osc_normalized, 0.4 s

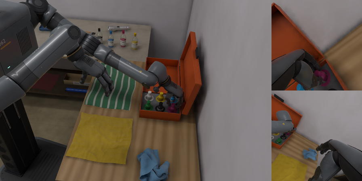R 503 -46 358, 0 0 -100, 100 0 0, 96, tips 17 -13 122, 29 106 124, 6 107 125, -18 107 121. L 785 239 78, -1 1 -100, -98 -21 1, 21, tips 16 -28 124, 25 -65 125, 6 -66 125, -13 -42 58. Base. Camera 861 -730 1027, -21 71 -67, 95 31 4

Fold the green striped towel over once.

[0.000, 0.000, 0.000, 0.000, 0.000, 0.000, -1.00, 0.000, 0.000, 0.000, 0.000, 0.000, 0.000, 0.000, 0.000, 0.000, 0.000, 0.000, 0.000, 0.000, 0.001, -0.003, 0.000, 0.000, 0.000, 0.25, 0.000, 0.018, 0.000, 0.000, -0.015, 0.000, 0.000, -0.017, 0.000, 0.001, 0.007, 0.033, 0.000, 0.000, 0.000]
